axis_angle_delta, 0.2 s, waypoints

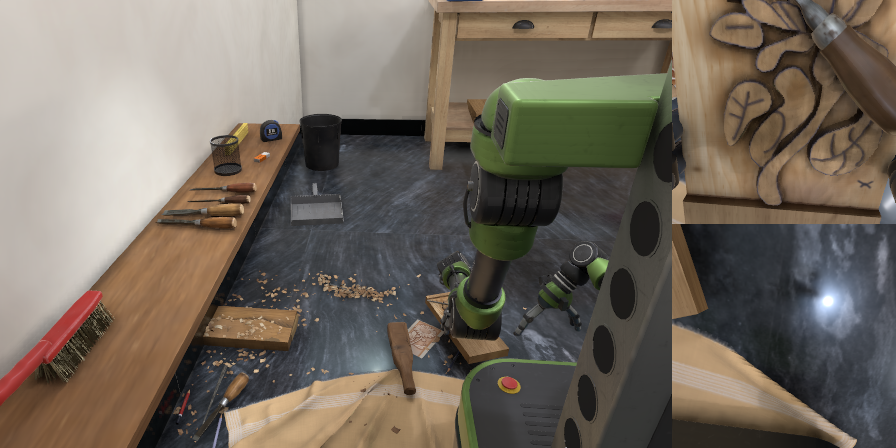R 440 -39 174, 0 0 -100, 26 -97 0, 126, tips 0 -86 139, 12 85 140, -12 85 140. L 551 158 79, -1 4 -100, 35 -94 -4, 123, tips 0 75 145, 12 -65 147, -12 -65 147. Camera -628 422 1090, 87 10 -49, 10 -99 -2

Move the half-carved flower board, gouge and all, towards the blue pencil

right position: 0.0 0.0 0.0; thumb: 0.0 0.0 0.0; index: 0.0 0.0 0.0; middle: 0.0 0.0 0.0
left position: 0.9 -6.1 0.2; rotation: -0.08 0.01 -1.00 6.5; gripper: 10.8; thumb: 0.0 -2.2 0.6; index: 0.0 2.4 0.3; middle: 0.0 2.4 0.3
